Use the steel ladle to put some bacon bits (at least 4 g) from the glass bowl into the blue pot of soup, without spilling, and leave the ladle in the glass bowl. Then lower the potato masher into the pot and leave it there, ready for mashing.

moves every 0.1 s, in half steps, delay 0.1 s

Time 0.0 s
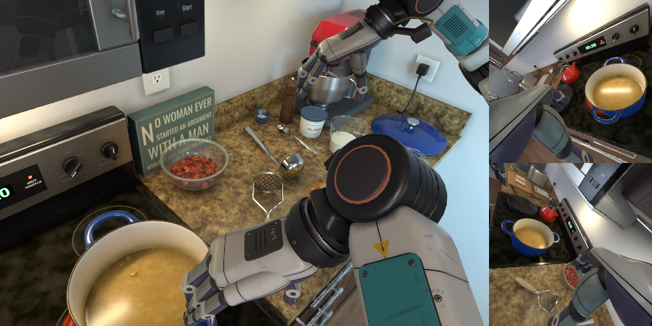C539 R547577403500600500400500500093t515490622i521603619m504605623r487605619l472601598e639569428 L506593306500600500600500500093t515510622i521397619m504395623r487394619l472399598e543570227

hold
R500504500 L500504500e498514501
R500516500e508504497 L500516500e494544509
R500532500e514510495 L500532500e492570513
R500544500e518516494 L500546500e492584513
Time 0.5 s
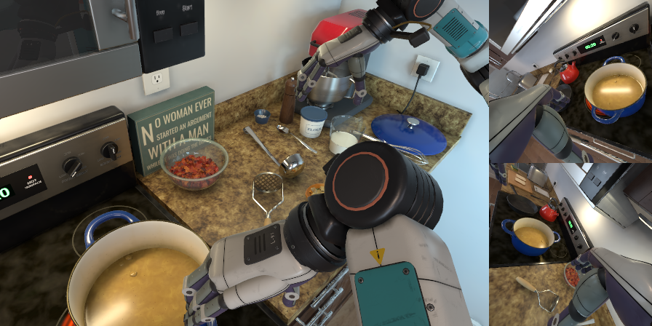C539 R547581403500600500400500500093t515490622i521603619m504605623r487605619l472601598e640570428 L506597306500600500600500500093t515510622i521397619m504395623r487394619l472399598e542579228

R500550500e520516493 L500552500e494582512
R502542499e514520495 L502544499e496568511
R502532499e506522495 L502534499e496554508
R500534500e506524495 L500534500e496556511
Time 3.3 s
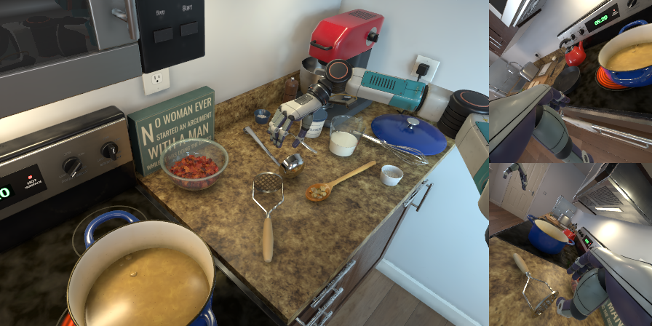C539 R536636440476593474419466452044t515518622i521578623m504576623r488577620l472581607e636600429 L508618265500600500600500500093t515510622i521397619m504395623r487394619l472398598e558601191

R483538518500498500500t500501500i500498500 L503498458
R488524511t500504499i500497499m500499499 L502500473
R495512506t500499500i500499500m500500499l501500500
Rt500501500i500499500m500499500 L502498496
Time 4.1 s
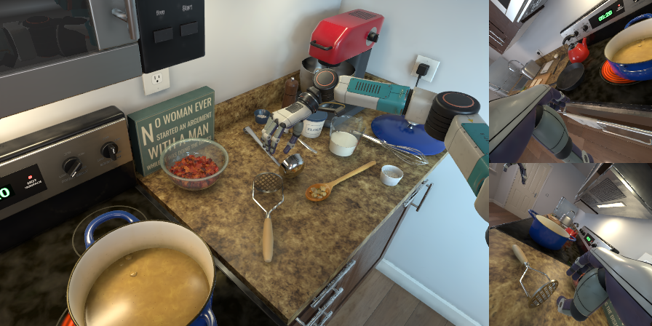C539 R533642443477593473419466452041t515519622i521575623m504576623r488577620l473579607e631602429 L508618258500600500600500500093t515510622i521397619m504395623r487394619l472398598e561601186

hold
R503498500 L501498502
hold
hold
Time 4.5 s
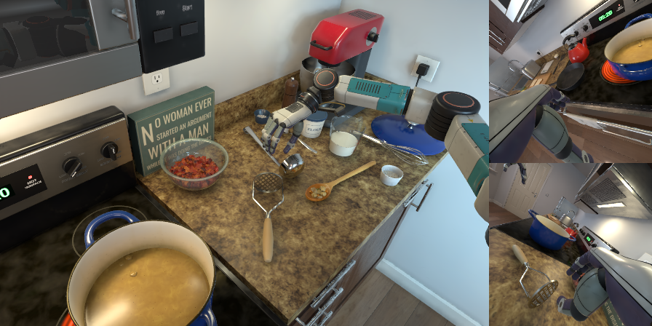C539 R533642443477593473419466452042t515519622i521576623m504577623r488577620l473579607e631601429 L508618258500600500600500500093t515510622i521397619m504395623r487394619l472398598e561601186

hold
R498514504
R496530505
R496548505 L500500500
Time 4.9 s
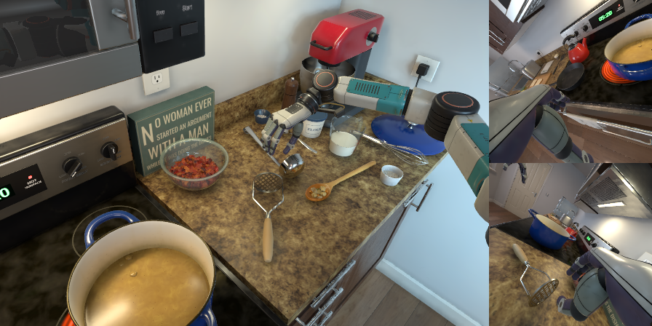C539 R533644444477594473419466452042t515519622i521576623m504577623r488577620l473579607e631602429 L508618258500600500600500500093t515510622i521397619m504395623r487394619l472398598e561601186

R498556504
R506546508
R516532511501502502500
R525514513
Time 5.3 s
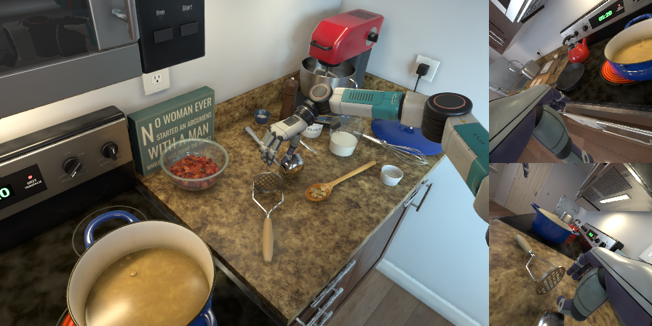C539 R534655445476593473419466452042t515519622i521576623m504577623r488577620l473579607e629603430 L508618258500600500600500500093t515510622i521397619m504395623r487394619l472398598e561601186

R530500517
R532496519t499496501
R532492519
R533490520t499495501
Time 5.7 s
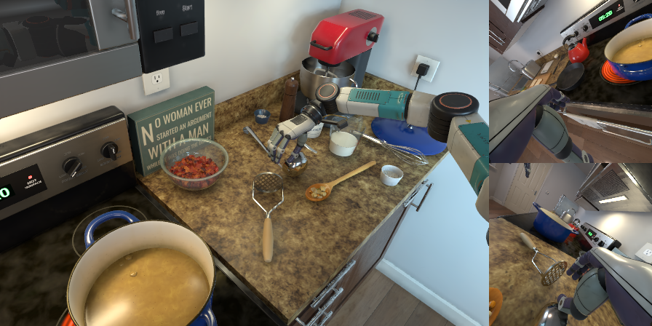C539 R540654448476594474419466452040t516522622i521576623m504577623r488577620l473579607e632602429 L508618258500600500600500500093t515510622i521397619m504395623r487394619l472398598e561601186

R533488517t499498500 L504498499
R535488516
R532490519t500501500
R526490518
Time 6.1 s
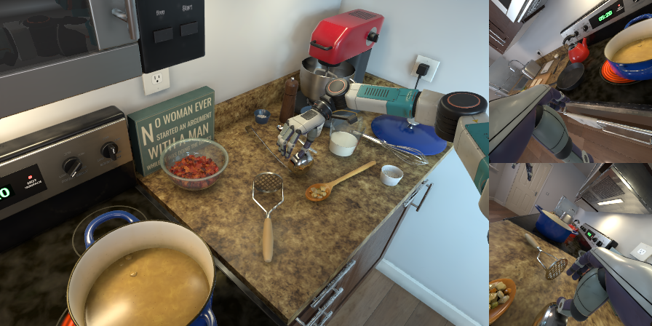C539 R547652452476593474419466452043t515518622i521576623m504577623r488577620l473579607e636601429 L509618258500600500600500500093t515510622i521397619m504395623r487394619l472398598e562601186

R523486517
R515480514503500498500
R502476513506500495500
R489484521514500489500
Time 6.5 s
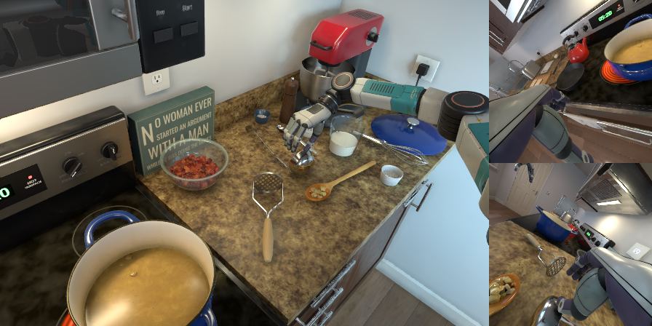C539 R551649456477594475419467452042t515519622i521576623m504577623r488577620l473579607e638600429 L508618258500600500600500500093t515510622i521397619m504395623r487394619l472398598e561601186

R479496531524500485500 L502500499
R475506537528500481500
R472508539531502479500
R470510540531502479500
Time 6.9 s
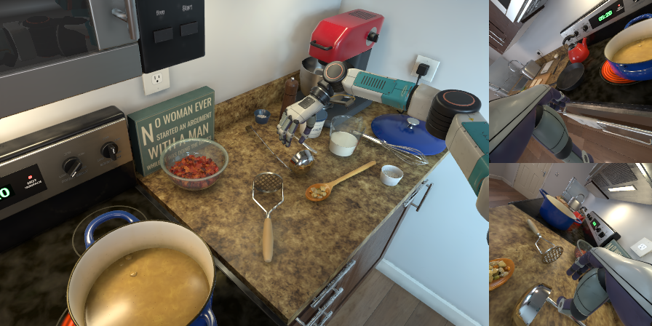C539 R546649465490599495415490448042t515519622i521576623m504577623r488577620l473579607e629601430 L508618258500600500600500500093t515510622i521397619m504395623r487394619l472398598e562601186

R472512539533502480500
R472512539533502480500
R472514539530500483500
R473524538522500486500
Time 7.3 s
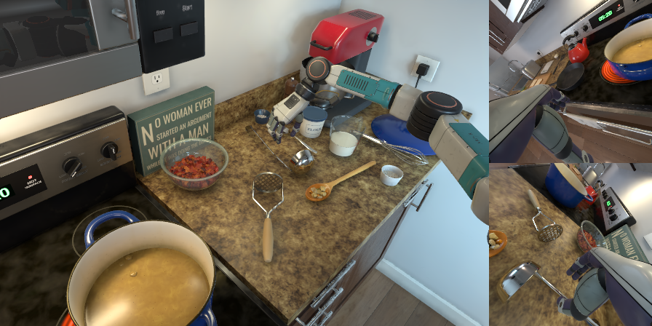C539 R541652473504599516415511449042t515519622i521576623m504577623r488577620l473579607e621602430 L508618258500600500600500500093t515510622i521397619m504395623r487394619l472398598e562601186

R477536535516500491500
R481544532
R486548528
R490544520
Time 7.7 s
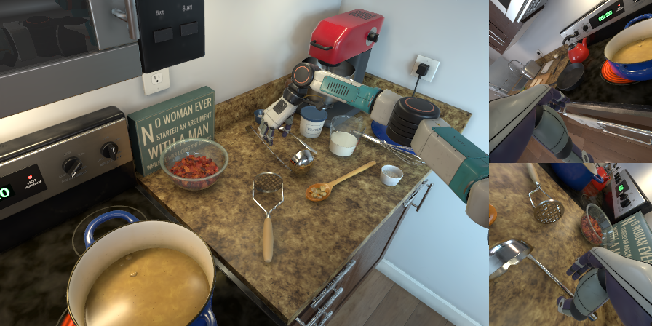C539 R536660481509597524416521450042t515519622i521576623m504577623r488577620l473579607e608606428 L508618258500600500600500500093t515510622i521397619m504395623r487394619l472398598e562601186

R493538510
R496532505
R498528501
R500522500
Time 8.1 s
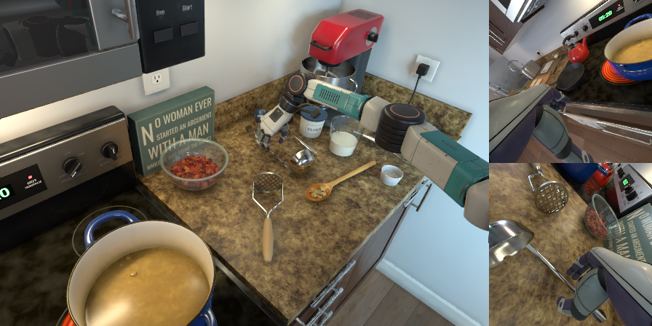C539 R535668483509597524416520450042t515519622i521576623m504577623r488577620l473579607e601609426 L508618258500600500600500500093t515510622i521397619m504395623r487394619l472398598e562601186

R503514500
R502506499
hold
hold
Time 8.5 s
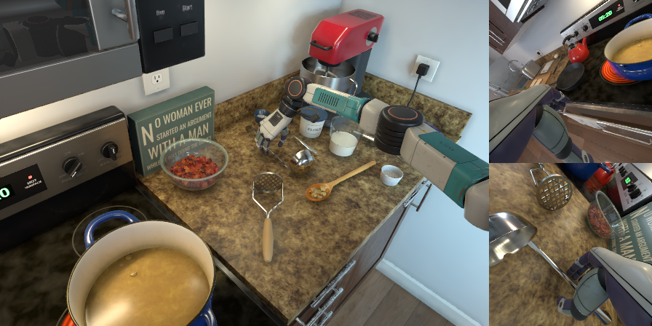C539 R535671483509597525416520450042t515519622i521576623m504577623r488577620l473579607e601611426 L508618258500600500600500500093t515510622i521397619m504395623r487394619l472398598e562601186

hold
R500500500
R500502500
R500504500
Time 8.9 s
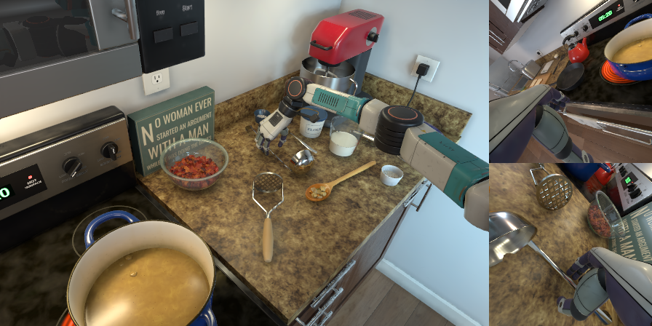C539 R535671483509596525416521450042t515519622i521576623m504577623r488577620l473579607e601611426 L508618258500600500600500500093t515510622i521397619m504395623r487394619l472398598e562601186

R500504500
R500504500
R500506500
R500500500
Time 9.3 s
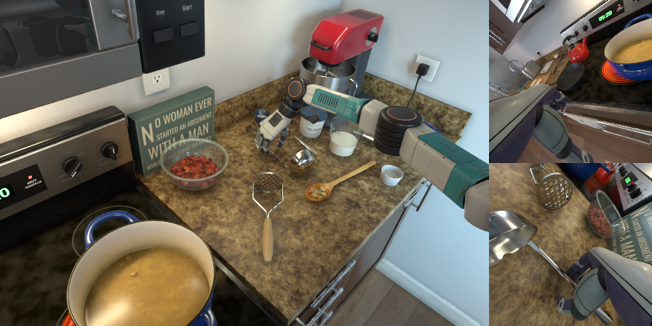C539 R535672483509597525416520450042t515519622i521575623m504577623r488577620l473579607e600611426 L508618258500600500600500500093t515510622i521397619m504395623r487394619l472398598e562601186

hold
hold
Ri500501500
hold
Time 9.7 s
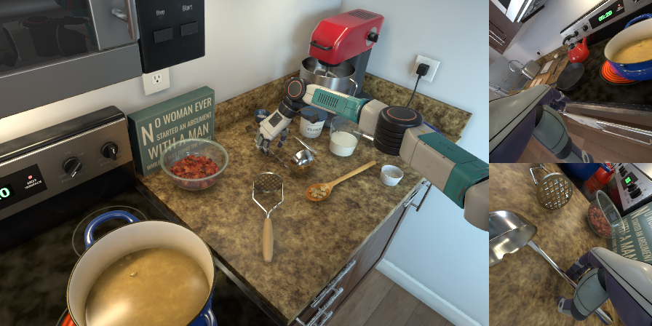C539 R535672483509597525416520450042t515519622i521576623m504577623r488577620l473579607e600611426 L508618258500600500600500500093t515510622i521397619m504395623r487394619l472398598e562601186

hold
Rt500501500m500499500r500499500
R500500500500500497500t500505500i500497500m500495500r500495500l500496501
Ri500496500m500494500r500494500
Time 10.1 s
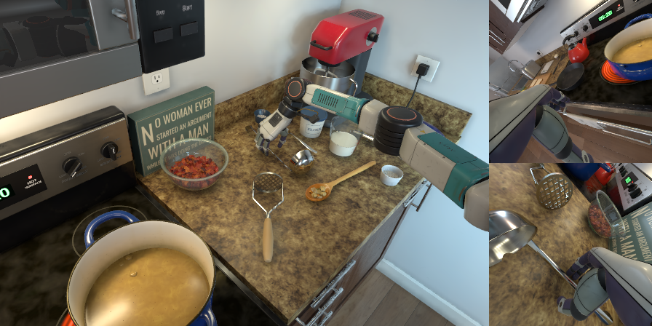C539 R535672483509597525416521450041t515519622i521576623m504576623r488576620l473579607e600611426 L508618258500600500600500500093t515510622i521397619m504395623r487394619l472398598e562601186

Rt500505500m500494500r500494500l500495501
Rt500505500i500496500m500494500r500494500l500495500
Rt500505500i500496500m500494500r500494500l500496500
Rt500505500i500496500m500494500r500494500l500496500
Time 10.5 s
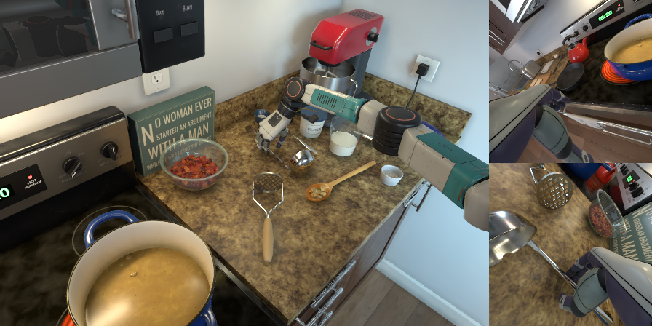C539 R535672483510596525416522450029t515526622i521571623m504568623r488568620l473572608e599611426 L508618258500600500600500500093t515510622i521397619m504395623r487394619l472398598e562601186

R500500500t500505500i500496500m500494500r500494500l500494500
Rt500505500i500496500m500494500r500494500l500494500
R502502499t500505500i500496500m500494500r500494500l500495500
Rt500505500i500495500m500494500r500494499l500495500
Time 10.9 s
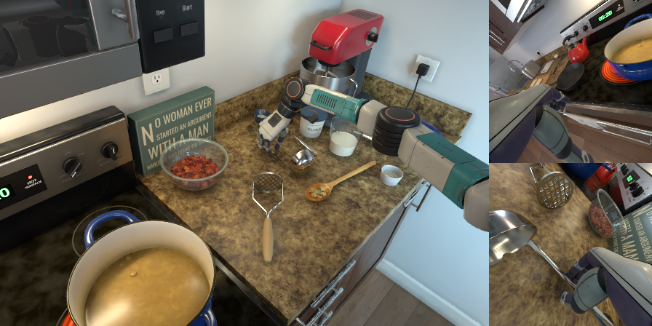C539 R535672483510596525416522450017t515531622i521566623m504561623r488561620l473566608e599611425 L508618258500600500600500500093t515510622i521397619m504395623r487394619l472398598e562601186

Rt500505500i500495500m500494500r500493499l500495500
Rt500505499i500495499m500494499r500494500l500495500
R500500500t500505499i500496499m500495499r500495500l500495500
Rt500505500i500496500l500495499
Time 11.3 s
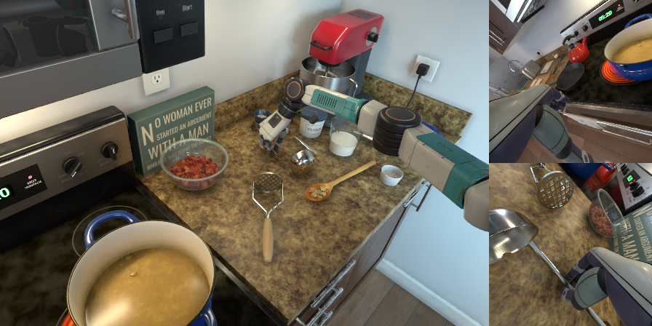C539 R535672483510596525416522450005t515537622i521560622m504554623r487554620l472560608e600611426 L508618258500600500600500500093t515510622i521397619m504395623r487394619l472398598e562601186

Rt499500500i501500500m500499500r500499500l500495499
hold
Rt500500499i500499500l500499500
Ri500495499
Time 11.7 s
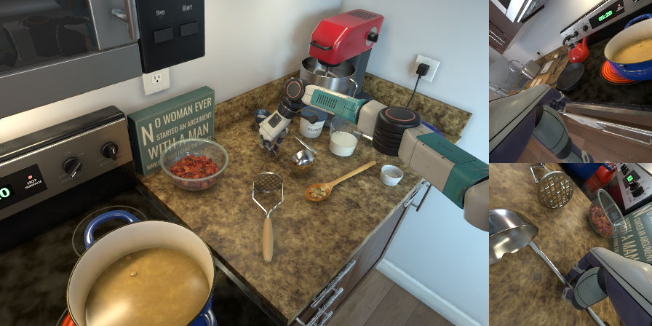C539 R535672483510596525416522450004t515536623i522559622m504553623r487553620l472554607e599611426 L508618258500600500600500500093t515510622i521397619m504395623r487394619l472398598e562601186

hold
Ri500495499l500499500
Rt502516494i499494498m500495498r500497499l500496499
Rt504530485i498487495m501491496r501495498
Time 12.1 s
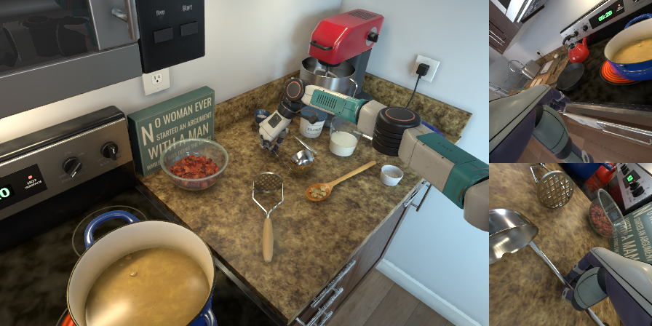C539 R535673483510596525416522450003t515536622i522555621m504553623r487552620l472554607e599611426 L508618258500600500600500500093t515510622i521397619m504395623r487394619l472398598e562601186

Rt506539476i498481492m501489494r501494497
Rt506537478m501489494
hold
R500500500501500502500
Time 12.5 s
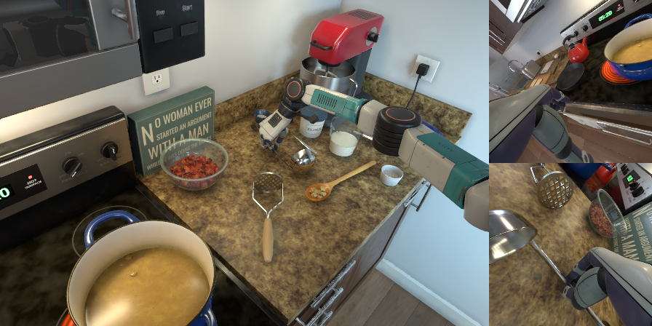C539 R535672483510596525416522450000t516539621i521553620m505551622r488551619l472550606e599611426 L508618258500600500600500500093t515510622i521397619m504395623r487394619l472398598e562601186

R498496501506500505500
R500488503513500508500
R499478506521500511500
R498470504528500514500
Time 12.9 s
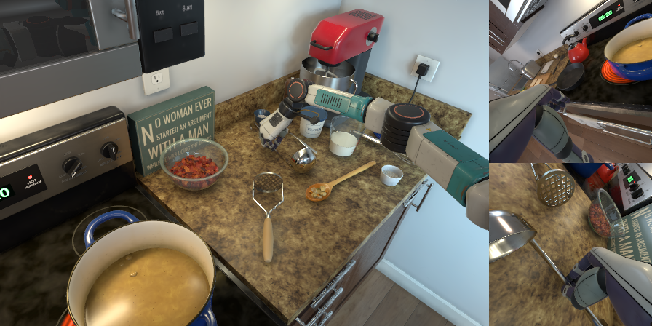C539 R534670484507595532415522452000t516540622i521552620m505551623r488551619l472550606e605610427 L508618258500600500600500500093t515510622i521397619m504395623r487394619l472398598e562601186

R498464501532500516500
R500460500533500517500
R500458500533502517500
R500454497534502515500
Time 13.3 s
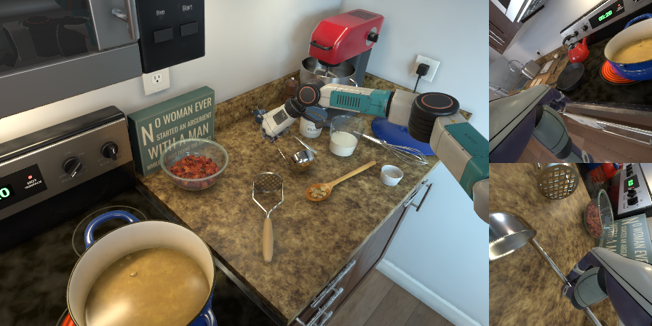C539 R534662485496584553412523458000t516540622i521552620m505551623r488551619l472550606e620603430 L508618258500600500600500500093t515510622i521397619m504395623r487394619l472398598e562601186

R499450496535502513500
R498448494537502512500
R496446491536502511500t504536478i498484493m500489494r501498499
R490442487534504512500
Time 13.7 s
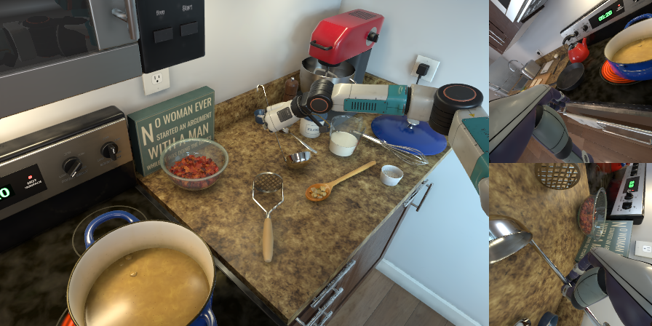C539 R533649485490564576409525467000t517539622i522552620m504550622r488548618l472550606e633595429 L508618258500600500600500500093t515510622i521397619m504395623r487394619l472398598e562601186

R485438484536506511500
R476434478534508509500t503536477m503492495r500501500
R466428475534510509500
R458430471534510509500
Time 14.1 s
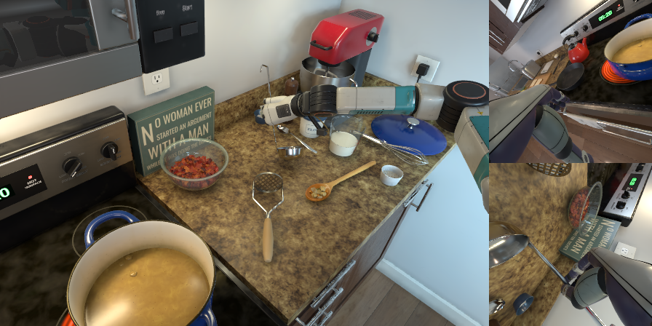C539 R529637481490545589406525477000t517540622i523553621m503550622r489549618l472550606e634594429 L508618258500600500600500500093t515510622i521397619m504395623r487394619l472398598e562601186

R449434469534510509500
R437442467532512506500t502535478m500489495r500498499
R425450464528514504500
R414460462525514503500
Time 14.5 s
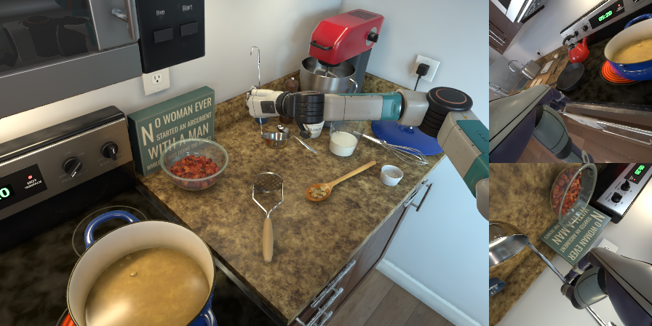C539 R517622475496522598403523491000t517540621i523553621m505551622r488549618l472550606e625599430 L508618258500600500600500500093t515510622i521397619m504395623r487394619l472398598e562601186

R408468462524512505500
R407476460524512502500e386538476
R404484460523510500500e383532465
R401490459523508497500
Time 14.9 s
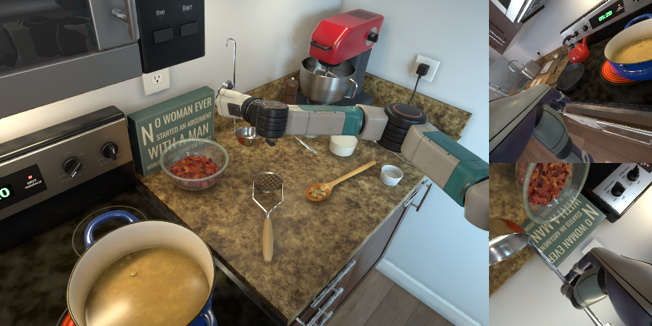C539 R494615465506502600402521505000t517540622i523553621m505550623r488549617l472550606e595611424 L508618258500600500600500500093t515510622i521397619m504395623r487394619l472398598e562601186

R401502459521508494500
R404504463518506494500t500535478r500499500
R411506465518506494500
R428504472515504496500
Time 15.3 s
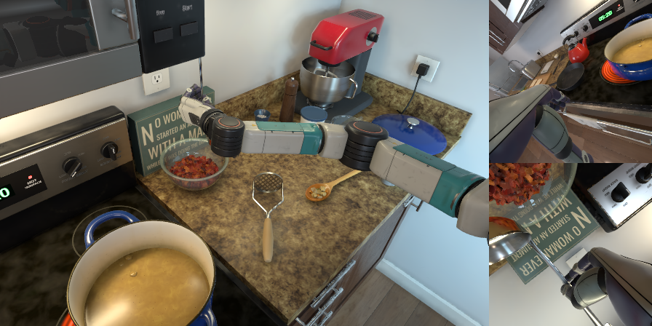C539 R476615458511490599404523513000t517540622i523553621m505550623r488549618l472550606e577615415 L508618258500600500600500500093t515510622i521397619m504395623r487394619l472398598e562601186

R451502479510502497500
R476500491506500498500m500489494r500498499
hold
hold
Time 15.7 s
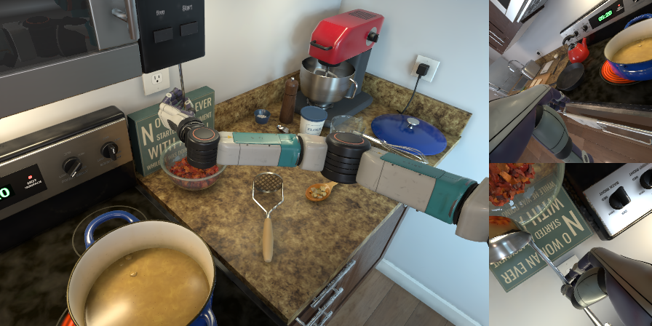C539 R467615454513483598404523517000t517540622i523553621m503550622r488549618l472550606e565617404 L508618258500600500600500500093t515510622i521397619m504395623r487394619l472398598e561601186

hold
hold
hold
hold
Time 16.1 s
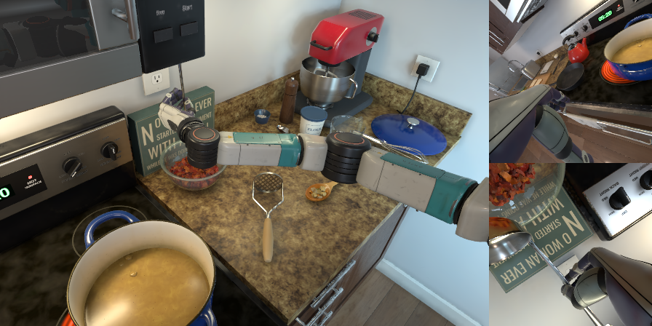C539 R467615454513483598404523517000t517540622i523553621m502550622r488549618l472550606e565617404 L508618258500600500600500500093t515510622i521397619m504395623r487394619l472398598e561601186

R498500497
hold
R499498498t499535478i497482492m503489493r501497499
hold
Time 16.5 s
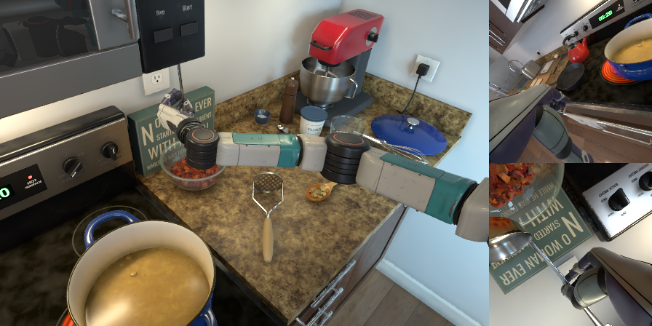C539 R466615454513483598404523516000t516540621i522553621m503550622r488549618l472550606e564617404 L508618258500600500600500500093t515510622i521397619m504395623r487394619l472398598e562601186

hold
R502498499498502504500m501490494
R502500496497504510500
R502502493496504521500
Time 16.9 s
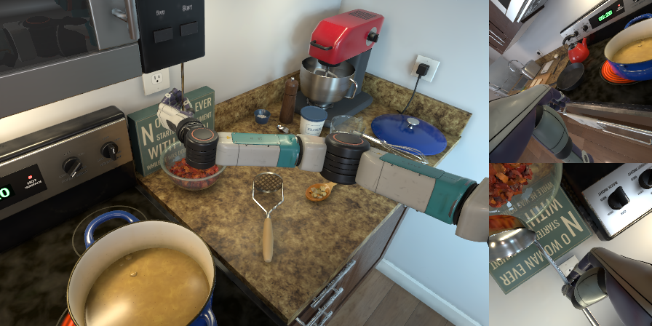C539 R466615454514484598404521517000t515540621i519554621m503550622r489547617l472550606e564617403 L508618258500600500600500500093t515510622i521397619m504395623r487394619l472398598e561601186

R502502493495506529500
R504502492493508533500
R504502492492508536500
R503502490492508536500
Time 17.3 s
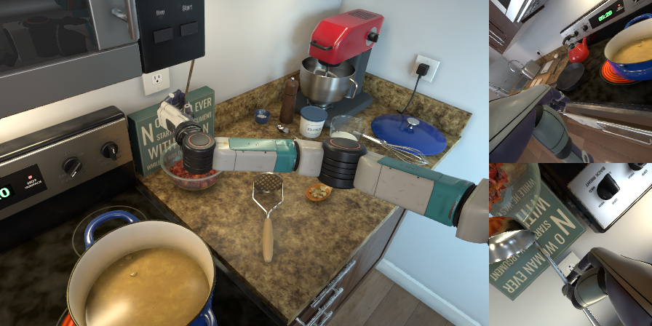C539 R467617452521493597402501521000t515540621i519554621m502550622r489547617l472550606e562619402 L508618258500600500600500500093t515510622i521397619m504395623r487394619l472398598e561601186

R504502492492508536500e490502487
R511504494492508536500e492502493
R518506497492508536500 L503498500
R526512501491510534500t499534479m503489494
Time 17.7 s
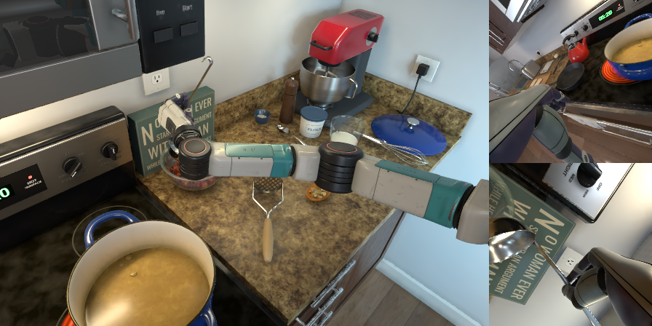C539 R469618451527506596407476528000t515540621i519554621m502550622r489547617l472550606e561620399 L508618258500600500600500500093t515510622i521397619m504395623r487394619l472398598e562601186

R529516505491510534500 L500500500
R533518507491510534500 L500500500
R536516508489508536500
R537518509489508536500m501490494 L500498500
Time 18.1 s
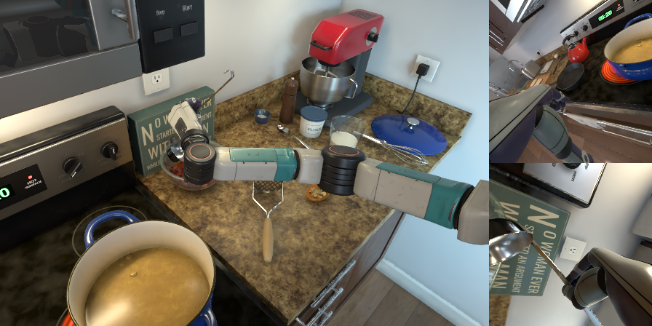C539 R476623452530523593420453537000t515540621i519553621m504550622r488548618l472550606e564624402 L508618258500600500600500500093t515510622i521397619m504395623r487394619l472398598e562601186

R537520509491510534500
R538520507491510534500 L502498499
R536520505491508534500
R534522505491506534500i500484493m497490495
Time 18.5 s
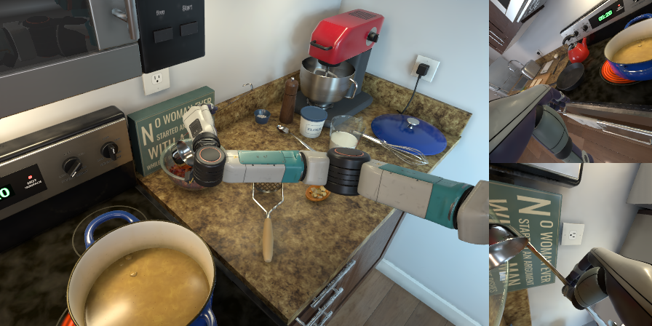C539 R483628454528535589435439545000t514540622i520552620m508551622r488549618l472550606e568627404 L508618258500600500600500500093t515510622i521397619m504395623r487394619l472398598e561601186

R532526506493506533500
R530530503496504531500e524512515
R527532502496502531500i499484493m499489494r501495497
R527534502496500531500
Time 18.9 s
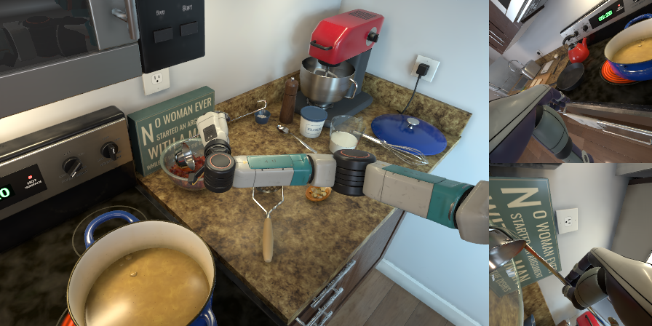C539 R490636455520547586456426551000t514540621i521552620m505552623r488550619l472550606e575631408 L508618258500600500600500500093t515510622i521397619m504395623r487394619l472398598e562601186

R527536502496500528500
R525534503497498522500
R521532501496494515500
R517530500497490500500
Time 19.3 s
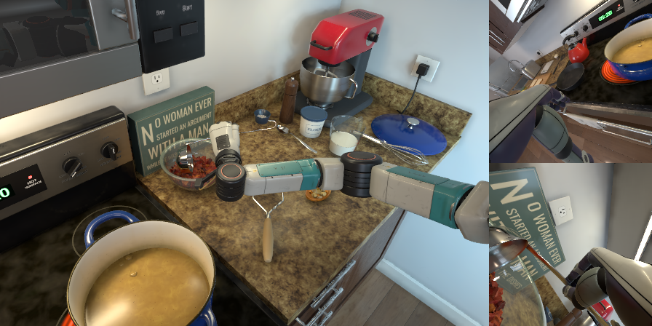C539 R494643455510552585467421552000t513540621i520553620m504551622r489550618l472550606e580634411 L508618258500600500600500500093t515510622i521397619m504395623r487394619l472398598e562601186

R514528499500486487500t502534479r500496498
R516524501501488484500
R518522501500490487500i500480491r500498499
R523520500500492493500
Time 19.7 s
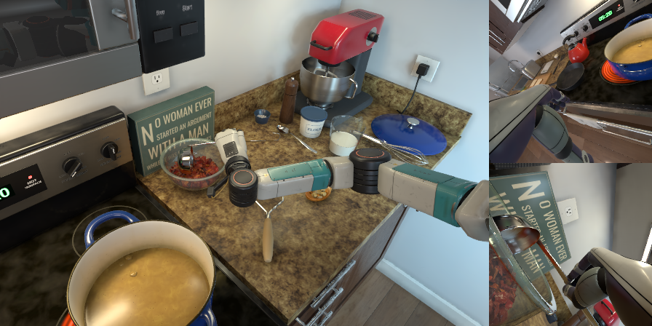C539 R498648455506551586458424549000t514541621i519556621m504551622r489547617l472550606e587634415 L508618258500600500600500500093t515510622i521397619m504395623r487394619l472398598e562601186

R527518499499494498500t500532480i500478490r500502501
R527514499498494501500
R528510501500496500500
R530506503500498497500
